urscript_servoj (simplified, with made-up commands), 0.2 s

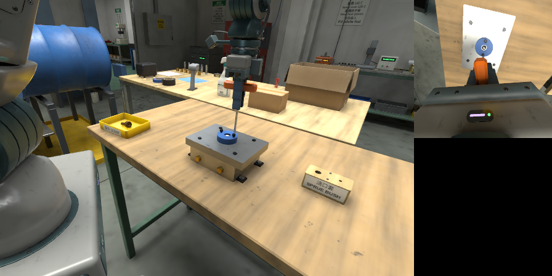R joints 15 21 28 102 -11 60 -110, 534 57 187, 0 0 -100, 80 60 0, 17. Torso joints 511. Base. Camera 215 -352 342, 43 78 -46, 88 -47 4
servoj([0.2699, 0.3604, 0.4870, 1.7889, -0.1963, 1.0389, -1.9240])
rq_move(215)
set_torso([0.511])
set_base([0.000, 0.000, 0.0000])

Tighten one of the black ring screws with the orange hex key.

servoj([0.2708, 0.3614, 0.4873, 1.7918, -0.1952, 1.0359, -1.9238])
rq_move(255)
set_base([0.000, 0.000, -0.0002])
